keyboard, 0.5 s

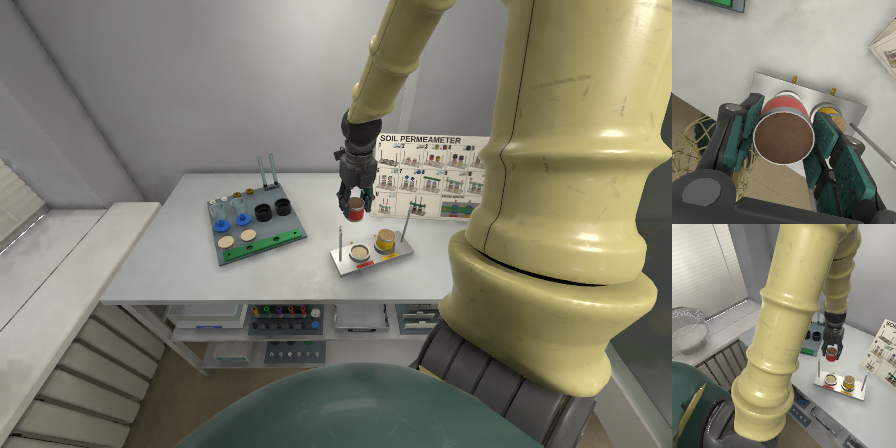R 53 490 558, -1 100 0, 93 1 36, 51. Head -39 45. Camera 706, 0 71 70, 100 0 0

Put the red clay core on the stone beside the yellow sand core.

> d21 f94 s19 x10
